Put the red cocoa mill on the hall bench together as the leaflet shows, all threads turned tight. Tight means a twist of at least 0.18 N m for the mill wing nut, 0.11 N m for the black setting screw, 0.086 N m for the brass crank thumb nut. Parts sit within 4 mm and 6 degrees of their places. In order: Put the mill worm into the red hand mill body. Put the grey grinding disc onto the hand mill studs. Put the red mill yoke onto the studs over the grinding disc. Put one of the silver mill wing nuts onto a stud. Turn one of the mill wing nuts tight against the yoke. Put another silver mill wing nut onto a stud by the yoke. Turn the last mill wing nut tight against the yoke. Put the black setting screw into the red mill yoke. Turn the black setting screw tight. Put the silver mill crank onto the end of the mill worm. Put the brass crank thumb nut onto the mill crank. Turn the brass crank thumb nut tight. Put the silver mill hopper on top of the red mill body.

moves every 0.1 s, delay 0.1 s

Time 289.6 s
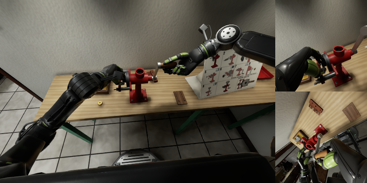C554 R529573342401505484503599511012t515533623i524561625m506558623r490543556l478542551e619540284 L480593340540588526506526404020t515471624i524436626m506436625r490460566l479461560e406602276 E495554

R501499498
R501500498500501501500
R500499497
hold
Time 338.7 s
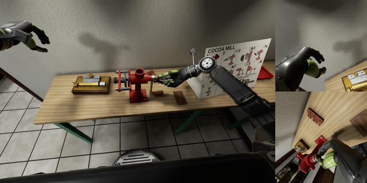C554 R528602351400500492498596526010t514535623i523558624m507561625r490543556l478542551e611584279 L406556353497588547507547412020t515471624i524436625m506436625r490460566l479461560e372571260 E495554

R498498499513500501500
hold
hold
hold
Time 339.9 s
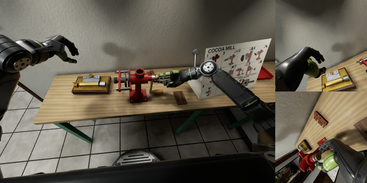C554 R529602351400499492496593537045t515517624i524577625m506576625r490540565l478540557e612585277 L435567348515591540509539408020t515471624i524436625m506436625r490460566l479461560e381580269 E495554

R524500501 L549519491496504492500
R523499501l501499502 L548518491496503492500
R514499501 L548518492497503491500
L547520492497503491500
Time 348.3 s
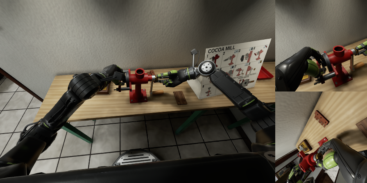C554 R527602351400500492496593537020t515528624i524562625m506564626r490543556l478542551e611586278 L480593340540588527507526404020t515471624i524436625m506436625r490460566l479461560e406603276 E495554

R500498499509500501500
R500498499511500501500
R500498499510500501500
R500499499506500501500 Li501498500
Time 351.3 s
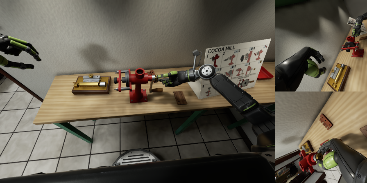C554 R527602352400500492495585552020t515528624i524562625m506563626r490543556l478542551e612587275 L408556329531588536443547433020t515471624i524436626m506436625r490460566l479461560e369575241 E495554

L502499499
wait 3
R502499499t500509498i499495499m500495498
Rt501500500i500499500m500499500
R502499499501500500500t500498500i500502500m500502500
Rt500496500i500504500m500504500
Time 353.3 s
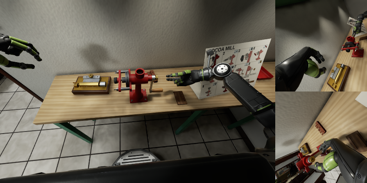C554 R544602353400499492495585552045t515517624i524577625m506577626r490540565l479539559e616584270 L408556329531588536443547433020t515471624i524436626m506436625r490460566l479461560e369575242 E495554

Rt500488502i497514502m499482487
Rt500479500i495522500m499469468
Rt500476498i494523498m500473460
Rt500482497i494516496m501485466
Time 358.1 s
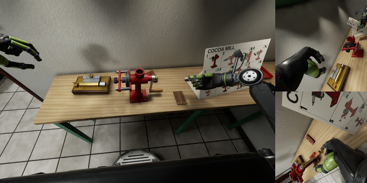C554 R569600346404520520527582550039t515510625i515584625m506543574r490540566l479539559e620587252 L408556329531588536443547433020t515471624i524436626m506436625r490460566l479461560e369575242 E495554

R550495485501516487500t500503500i500494500m500500499e503497467
R551497486501517487500t500502500i500499500m501500500
R552499487501518488500t500505500i500494500m500500499
R552501489501518488500t500501500i500501500m500500501
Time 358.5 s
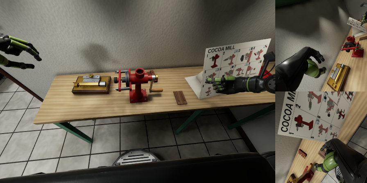C554 R592598341418537543554573541033t515513625i515579625m506543574r490540566l479539559e622583237 L408556329531588536443547433020t515471624i524436626m506436625r490460566l479461560e369574242 E495554

R551503491500518487500
R551505493500518487500
R551507494501518487500t500499500
R551508495501518487500e496502490
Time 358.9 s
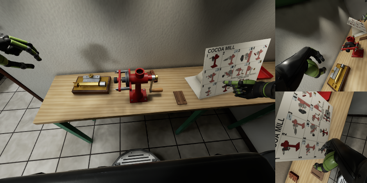C554 R615600337440550563576560524033t515514625i515580625m506543575r490540566l479539559e620585229 L408555329531588536443547433020t515471624i524436626m506436625r490460566l479461560e369574242 E495554

R551507495501519487500e497501493
R550507495501519487500e497503495
R550508495501519487500e498504499
R550508495501519487500e498504502
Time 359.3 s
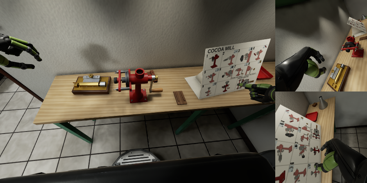C554 R638603335470558576590543502033t515513625i515580625m506543575r490540566l479539559e619586226 L408556329531588536443547433020t515471624i524436626m506436625r490460566l479461560e369575242 E495554

R550508495501518487500e498505505
R550508495501518487500e499505508
R550509496500519487500e499506512
R549508496501519487500e499506516
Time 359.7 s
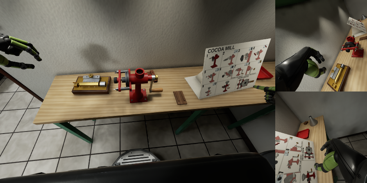C554 R662606333503560580594525478033t515513625i515580625m506543575r490540566l479539559e618587227 L408556329531588536443547433020t515471624i524436626m506436625r490460566l479461560e369574242 E495554

R549508497501519487500e499506519
R550509497501519487500e500505523
R548508497501518487500e500504526
R538507498500514489500e499504524
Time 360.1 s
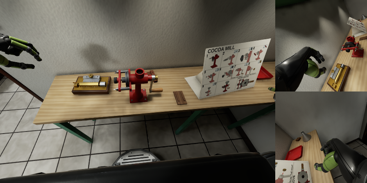C554 R687610331540554574586505450033t515513625i515580625m506543575r490540566l479539559e618590237 L408556329531588536443547433020t515471624i524436626m506436625r490460566l479461560e369575242 E495554

R526505499500510493500e499503519
R512503499500506497500e499501511
R503500499
hold
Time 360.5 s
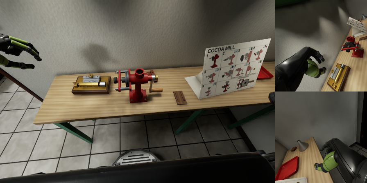C554 R695611330550551570581500442033t515513625i515580625m506543575r490540566l479539559e618590242 L408556329531588536443547433020t515471624i524436626m506436625r490460566l479461560e369575242 E495554

hold
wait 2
R499500500
R499500501
hold
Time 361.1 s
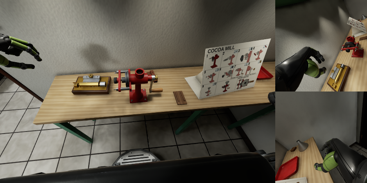C554 R695611330550551570581500442033t515513625i515580625m506543575r490540566l479539559e618590243 L408556329531588536443547433020t515471624i524436626m506436625r490460566l479461560e369575242 E495554

hold
hold
B501497500
B503490500
B507479500
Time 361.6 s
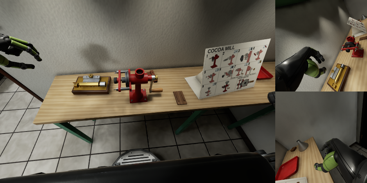C554 R695611331550551570581500442033t515513625i515580625m506543575r490540566l479539559e618590243 L408556329531588536443547433020t515471624i524436626m506436625r490460566l479461560e369575242 E495554

R503502501500500500500 B510468500
L506499502499500501500 B513459501
L505499502 B516451501
B518446500
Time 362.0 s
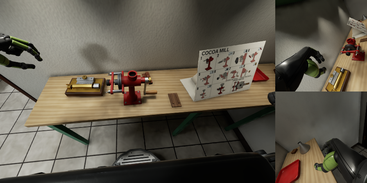C554 R696611331551551570581499442033t515513625i515580625m506543575r490540566l479539559e619590244 L409556329531588536443547433020t515471624i524436626m506436625r490460566l479461560e370574242 E495554

B518443500
B518442500
B518444500
B517448500
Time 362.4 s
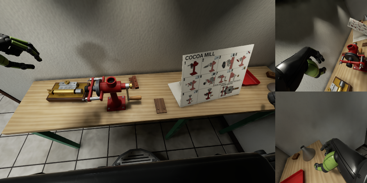C554 R695611331550551570581499442033t515513625i515580625m506543575r490540566l479539559e618590243 L408556329531588535443547433020t515471624i524436626m506436625r490460566l479461560e369574242 E495554

B515454501
B512460501
B509470500
B506480500
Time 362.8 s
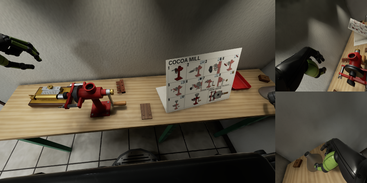C554 R694612330550551570581500442033t515513625i515580625m506543575r490540566l479539559e617590242 L408556329530589535443546433020t515471624i524436626m506436625r490460566l479461560e367574241 E495554

B503491500
hold
hold
hold
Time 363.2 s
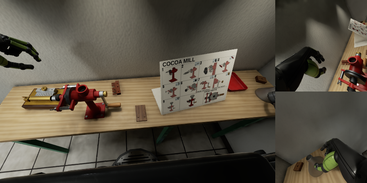C554 R694611330550551570581499442033t515513625i515580625m506543575r490540566l479539559e617590243 L407556329531588535443547433020t515471624i524436626m506436625r490460566l479461560e368575241 E495554

hold
hold
R501500500
hold
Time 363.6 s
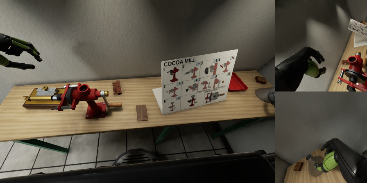C554 R695612331550551570581500442033t515513625i515580625m506543575r490540566l479539559e618590243 L408556329531588535443547433020t515471624i524436626m506436625r490460566l479461560e369574242 E495554

hold
R506505511
R512511521501500500500
R509508516
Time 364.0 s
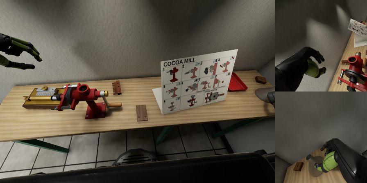C554 R696613332550551570581499442033t515513625i515580625m506543575r490540566l479539559e618590246 L408556329531588535443547433020t515471624i524436626m506436625r490460566l479461560e369574242 E495554

R502503505
hold
hold
hold
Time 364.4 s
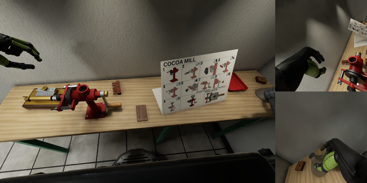C554 R698615336550550570581500442033t515513625i515580625m506543575r490540566l479539559e617591251 L408556329531588535443547433020t515471624i524436626m506436625r490460566l479461560e368574241 E495554

hold
hold
hold
R500498499
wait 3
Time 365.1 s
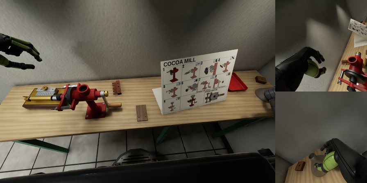C554 R698615336550550570581500442033t515513625i515580625m506543575r490540566l479539559e617591251 L408556329531588535443547433020t515471624i524436626m506436625r490460566l479461560e369574242 E495554

R504503506
R508506512500499500500
R509508514
R509508513
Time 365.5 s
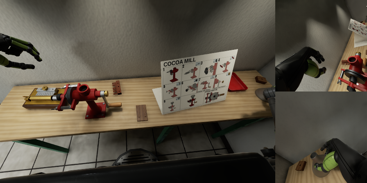C554 R701618340550550571582500443033t515513625i515580625m506543575r490540566l479539559e616590257 L408556329531588535443547433020t515471624i524436626m506436625r490460566l479461560e369574242 E495554

R509508513501500500500
R508507512
R504504507
hold
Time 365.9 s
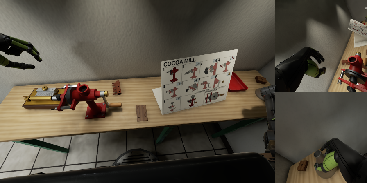C554 R705621345549550571582501443033t515513625i515580625m506543575r490540566l479539559e615589265 L408556329531588535443547433020t515471624i524436626m506436625r490460566l479461560e369574242 E495554

hold
hold
R500498499
Rt500505500i500495500
hold
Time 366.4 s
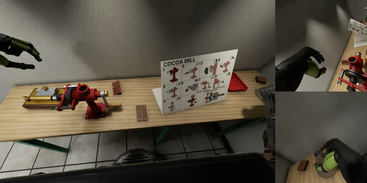C554 R705621345550550571582501443033t515513625i515580625m506543575r490540566l479539559e614589266 L408556329531588535443547433020t515471624i524436626m506436625r490460566l479461560e369574242 E495554

Rt500505500i500495500
R500498499499501499500t500505500i500495500
Rt500504500i500495500
R499499499500500500500t500504500i500495500
